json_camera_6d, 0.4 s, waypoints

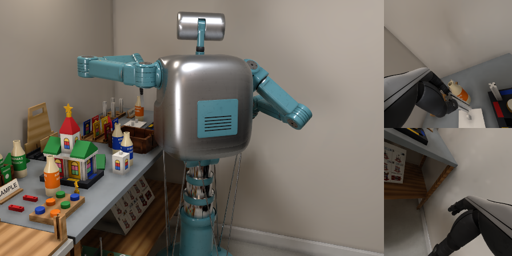R 273 38 2059, -1 97 23, -37 -21 90, 96, tips 15 -12 123, 21 106 124, 4 106 125. L -277 -199 2071, 3 90 44, 23 43 -88, 5, tips 16 -33 124, 16 -60 126, 7 -45 63. Base. Camera 664, 4 -95 -31
{"right": {"position": [0.273, 0.038, 2.059], "rotation": [-0.929, 0.077, -0.362, -0.370, -0.214, 0.904], "gripper": 0.096, "thumb": [0.015, -0.012, 0.123], "index": [0.021, 0.106, 0.124], "middle": [0.004, 0.106, 0.125]}, "left": {"position": [-0.277, -0.199, 2.071], "rotation": [0.973, -0.126, 0.191, 0.227, 0.426, -0.876], "gripper": 0.005, "thumb": [0.016, -0.033, 0.124], "index": [0.016, -0.060, 0.126], "middle": [0.007, -0.045, 0.063]}, "base": [0.000, 0.000, 0.000]}

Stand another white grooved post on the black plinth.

{"right": {"position": [0.273, 0.038, 2.059], "rotation": [-0.929, 0.077, -0.362, -0.370, -0.214, 0.904], "gripper": 0.096, "thumb": [0.015, -0.012, 0.123], "index": [0.021, 0.106, 0.124], "middle": [0.004, 0.106, 0.125]}, "left": {"position": [-0.220, -0.146, 2.060], "rotation": [0.975, -0.038, -0.218, -0.176, 0.465, -0.868], "gripper": 0.000, "thumb": [0.017, -0.042, 0.121], "index": [0.017, -0.050, 0.122], "middle": [0.007, -0.045, 0.063]}, "base": [0.000, 0.000, 0.000]}
